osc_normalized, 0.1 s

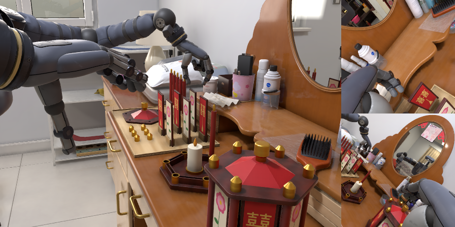R 401 -330 322, 34 37 -86, 58 64 50, 96, tips 15 -12 123, 21 106 124, 4 106 125, -13 107 122, -28 104 102. L 632 319 209, 2 -1 -100, -99 15 -2, 35, tips 15 -22 124, 23 -72 125, 6 -72 125, -10 -40 66, -21 -39 60. Base. Camera 464 -749 462, 7 94 -32, 100 -7 1

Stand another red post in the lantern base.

[0.000, 0.000, 0.000, 0.000, 0.000, 0.000, -1.00, 0.000, 0.000, 0.000, 0.000, 0.000, 0.000, 0.000, 0.000, 0.000, 0.000, 0.000, 0.000, 0.000, 0.000, 0.000, -0.019, 0.142, 0.001, 0.008, 0.015, 0.013, 0.26, 0.000, 0.000, 0.000, 0.000, 0.000, 0.000, 0.000, 0.000, 0.000, 0.000, 0.000, 0.000, 0.000, 0.000, 0.000, 0.000, 0.000, 0.000]
